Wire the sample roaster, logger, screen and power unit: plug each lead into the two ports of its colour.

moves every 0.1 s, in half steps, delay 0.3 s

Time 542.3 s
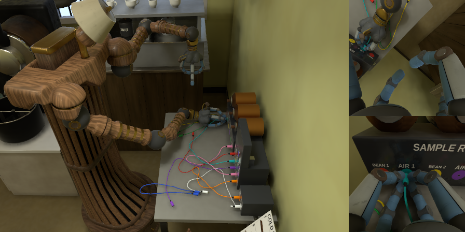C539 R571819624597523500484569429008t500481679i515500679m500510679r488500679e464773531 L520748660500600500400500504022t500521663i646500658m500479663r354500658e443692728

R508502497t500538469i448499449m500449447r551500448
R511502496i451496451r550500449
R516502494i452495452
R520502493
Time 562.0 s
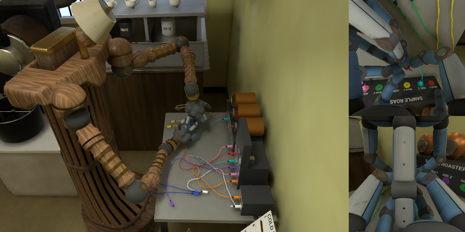C539 R522800595568491573556570457007t500484679i512500679m500511679r485501679e445775449 L526799600515598516426500568024t500522662i627500672m500479663r369500669e502709690

Rt500516491i478500486m498477485r524499485 L501496503i522500482
L510492513i522500481r497500498
L524482530i520500482r499500499
L542466549i517500484e468468539
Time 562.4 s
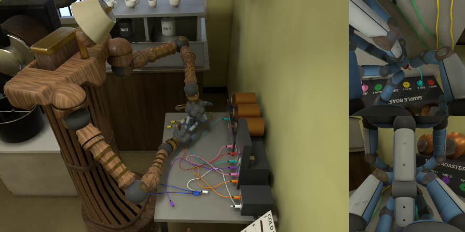C539 R522800595568492573556571456007t500484679i512500679m500511679r485500679e445775448 L527799601515597517426500568023t500522663i632500669m500478663r356500659e502709690

R500500509501504498500t500513493i482500489m498480489r521499488 L550442556i511500489
R507500518500508500500t500511494i485500491m498484491r518499490 L542418549i499500501
R518502538499518506500 L525402533500502500500i494500506
R531502564498530510500 L509394519499506502500i492500508e477442512
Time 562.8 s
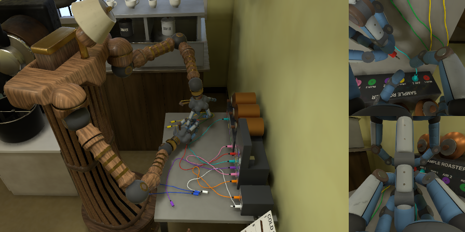C539 R522800596568492573556570456007t500484679i512500679m500511679r485500679e446774449 L534794609515598516426500568023t500521663i651500652m500478663r355500658e498705695

R534506578494534513500i483500489m500482488r519500489 L493404521498510504500e469450521
R532506577494534513500t500513493i480500488m500479487r521500488e522542621 L477428538496514505500e451466538
R532506573494534513500t500516491i477500485m500476484r524500485e514540624 L467446551496516505500
R530506567495532511500 L462460558496516505500
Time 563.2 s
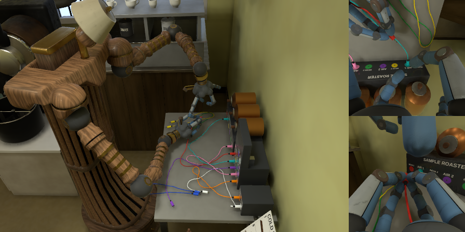C539 R528801606579496562545572447008t500484679i512500679m500511679r484500680e449780461 L539773616514598515429500570023t500521663i648500656m500478663r354500658e491693701

R528504562495528511500 L460470557496518505500
R528504560495528511500m499477485e509508621 L463478556497518507500
R531504559496528509500e505504624 L464480554497516507500
R531510555496528509500 L463478556497516507500
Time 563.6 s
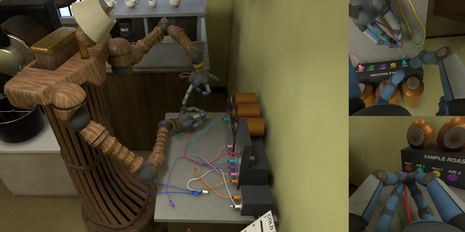C539 R536803621591506542525573436007t500484679i512500679m501511679r485501679e453787487 L532762627512599509438500578023t500521663i646500657m500478663r354500658e477687711

R532510553496528509500 L463478556497518507500
R538514549498528510500 L459476559497518507500e427506534
R548524540497528512500 L456474566497520507500e418506532
R551528529495528511500 L453472573497520507500e410508531
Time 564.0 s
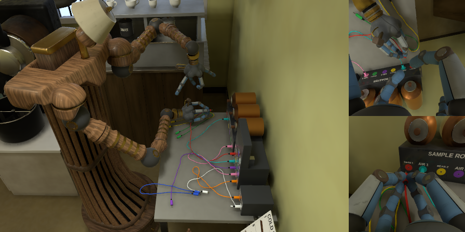C539 R544806633597514522505572431007t500484679i512500679m501511679r485501679e455788512 L524758640508600505449500586023t500521663i646500657m500478663r354500658e461688720

R539526515496524509500 L449472578499518508500e410510527
R524516504499516506500 L450470574499516508500e417510521
R512506498 L461476555499512506500e438504512
Rt500513493i481500488m499480488r521499488 L476486531
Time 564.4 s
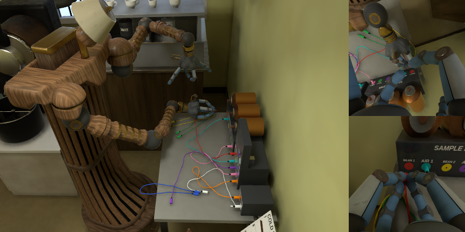C539 R554813641598522501485569429007t500484679i512500679m501511679r485501679e456779538 L515752655504600501463501593023t500521663i646500657m500478663r354500658e442690727

Rt500511494i484500490m499483490r518499490 L489494510501502503500
hold
hold
L497498501
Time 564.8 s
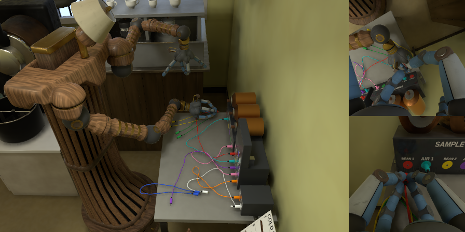C539 R557815641597524497481569430007t500484679i512500679m501511679r485501679e456777546 L507748665500600500470500595023t500521663i646500657m500478663r354500658e428691730

R498496499500502500500i485500491m499484491r517500491
R511496496t500509495i486500492m499486492r515500492
R522496494i488500493m499487493r514499493
R534498493498500499500t500508496r513499493
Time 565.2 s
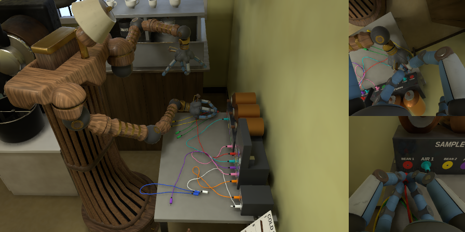C539 R557815641597524497481569430008t500484679i512500679m501511679r485500679e456776546 L508748666500600500470500595023t500521663i646500657m500478663r354500658e428691730

R536500492t500507496i489500494m499488493r512499493
R529504493
R519508495
R512508497i490500494m499489494r511500494
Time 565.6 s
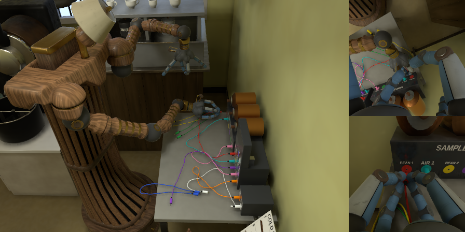C539 R563815640597523496480568430008t500483679i512500679m501511679r484501680e457774548 L508748666500600500470500595023t500521663i646500657m500478663r354500658e428691730

R510506498501500498500
R507504499
R505504498t500507497
R508504497r512499494
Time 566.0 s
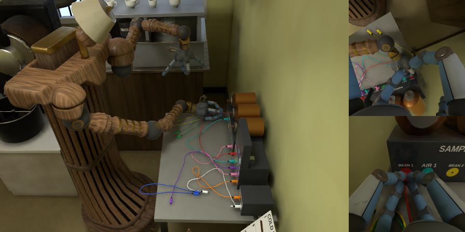C539 R568817639597523496480568430008t500483679i513500679m501511679r484500679e457772550 L508748666500600500470500595023t500521663i646500657m500478663r354500658e427691730

R508504497m499490495r511499495
R506504496
R504502495i489501494m499489493r512500493
R502502496t500508496i488500494m499487493r514499493
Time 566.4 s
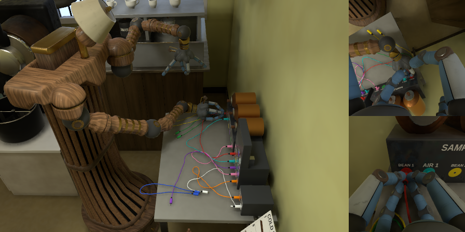C539 R570818639597523496481569430008t500483679i513499679m501511679r484500680e456771552 L508748666500600500470500595023t500521663i646500657m500478663r354500658e428691730

Rt500509495i487500493m499486492r515499492
hold
hold
R502500494t500512493i482500489m499481488r520499488
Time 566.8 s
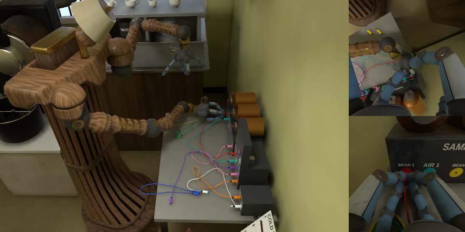C539 R570819639597522496481569430008t500483679i512500679m501511679r484501680e456771553 L508748666500600500470500595023t500521663i646500657m500478663r354500658e428691730

R504498495t500524484i465500474m499464473r537499473
R507500494t500536472i451500454m499450452r551499453
R509500495t500538469i449500448m499447446r554499447
R511500494i449500449m499448447
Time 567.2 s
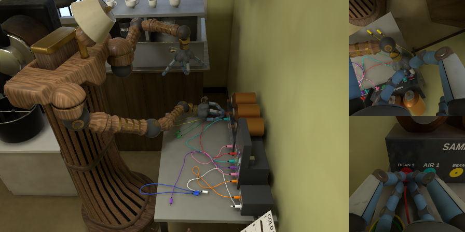C539 R571819639597522496481569430007t500484679i512500679m501511679r484501680e456771553 L508748666500600500470500595023t500521663i646500657m500478663r354500658e428691730

R516502494
R518502495
R518502495
R522502494
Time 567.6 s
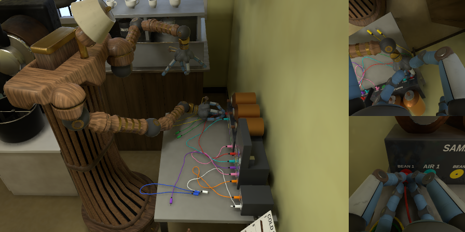C539 R572819639597522496481569430005t500485677i510500678m501510679r486503679e456770554 L507748666500600500470500595023t500521663i646500657m500478663r354500658e428691730

R522502494
hold
hold
R511502494
